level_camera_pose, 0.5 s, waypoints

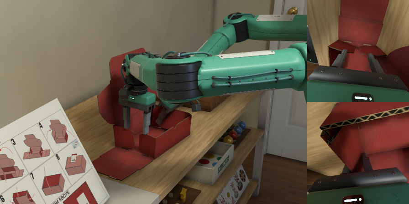R 43 628 1505, -41 88 25, -55 -2 -83, 25. L -43 574 1310, -1 100 1, -83 -1 56, 63. Base. Camera 664, 1 35 94, 100 -2 0
R511657626459588525445498417025 L489644577499600501417499556063 B500500500

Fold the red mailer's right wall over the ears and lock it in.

R511657628461588526445500417011 L489647577500600500417500556064
